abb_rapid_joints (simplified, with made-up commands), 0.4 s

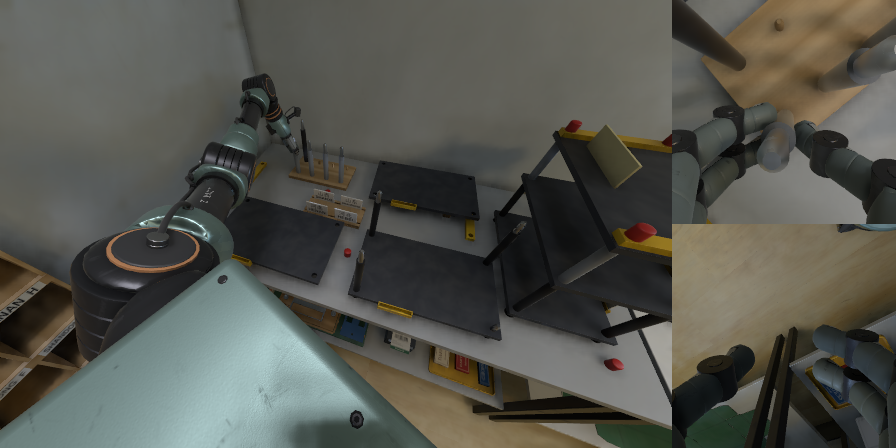R joints -40 12 130 0 -85 -70, 227 -301 671, 9 -15 -98, 21 97 -13, 36, tips 0 -27 145, 12 26 147, -12 26 147. L joints 57 47 37 39 -89 33, 594 653 918, 33 -8 -94, -37 -93 -5, 8, tips 0 13 144, 12 -12 146, -12 -13 146. Torso joints 645. Base. Head 40 50. Camera 111 51 1402, 49 41 -77, 64 -77 0
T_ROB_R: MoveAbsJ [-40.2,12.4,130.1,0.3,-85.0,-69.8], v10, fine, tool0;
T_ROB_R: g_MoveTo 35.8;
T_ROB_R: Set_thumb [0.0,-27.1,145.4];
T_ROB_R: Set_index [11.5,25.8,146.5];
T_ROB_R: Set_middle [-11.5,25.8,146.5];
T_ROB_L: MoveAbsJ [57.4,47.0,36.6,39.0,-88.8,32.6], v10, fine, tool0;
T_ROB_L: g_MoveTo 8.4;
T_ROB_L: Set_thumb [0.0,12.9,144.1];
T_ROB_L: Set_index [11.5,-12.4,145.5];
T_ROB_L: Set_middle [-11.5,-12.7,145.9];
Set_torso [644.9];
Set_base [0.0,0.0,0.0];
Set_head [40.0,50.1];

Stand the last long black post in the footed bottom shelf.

T_ROB_R: g_MoveTo 36.3;
T_ROB_R: Set_thumb [0.0,-27.4,145.5];
T_ROB_R: Set_index [11.5,26.3,146.6];
T_ROB_R: Set_middle [-11.5,26.3,146.6];
T_ROB_L: MoveAbsJ [57.5,48.5,42.0,40.6,-94.1,32.7], v100, fine, tool0;
T_ROB_L: g_MoveTo 0.0;
T_ROB_L: Set_thumb [0.0,-2.1,137.1];
T_ROB_L: Set_index [11.5,-2.4,141.5];
T_ROB_L: Set_middle [-11.5,1.4,140.0];
Set_base [0.0,-0.1,0.0];
